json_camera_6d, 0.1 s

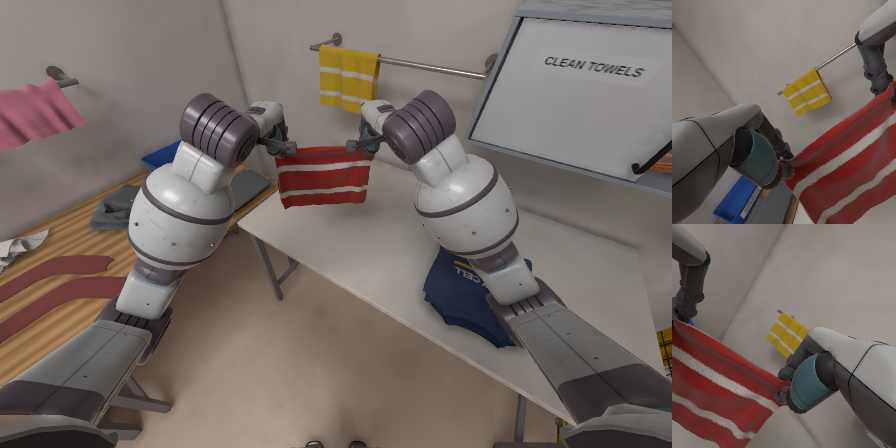R 79 -200 610, -6 25 97, -10 -96 25, 0, tips 22 43 153, 30 63 155, 7 61 154. L -140 -192 602, 2 25 97, -4 97 -25, 0, tips 23 -43 153, 31 -63 155, 7 -62 155. Base. Head 0 48. Camera 759, 0 -67 -74
{"right": {"position": [0.079, -0.200, 0.610], "rotation": [-0.993, 0.085, -0.081, -0.103, -0.964, 0.246], "gripper": 0.000, "thumb": [0.022, 0.043, 0.153], "index": [0.030, 0.063, 0.155], "middle": [0.007, 0.061, 0.154]}, "left": {"position": [-0.140, -0.192, 0.602], "rotation": [0.999, 0.035, -0.033, -0.042, 0.967, -0.250], "gripper": 0.000, "thumb": [0.023, -0.043, 0.153], "index": [0.031, -0.063, 0.155], "middle": [0.007, -0.062, 0.155]}, "base": [0.000, 0.000, 0.000], "head": [-0.001, 0.836]}

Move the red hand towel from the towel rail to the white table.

{"right": {"position": [0.089, -0.194, 0.617], "rotation": [-0.992, 0.090, -0.088, -0.111, -0.959, 0.262], "gripper": 0.000, "thumb": [0.025, 0.077, 0.139], "index": [0.028, 0.039, 0.144], "middle": [0.007, 0.051, 0.149]}, "left": {"position": [-0.130, -0.186, 0.608], "rotation": [0.999, 0.035, -0.033, -0.042, 0.965, -0.258], "gripper": 0.000, "thumb": [0.026, -0.076, 0.140], "index": [0.028, -0.041, 0.144], "middle": [0.007, -0.050, 0.148]}, "base": [0.000, 0.000, 0.000], "head": [-0.001, 0.836]}
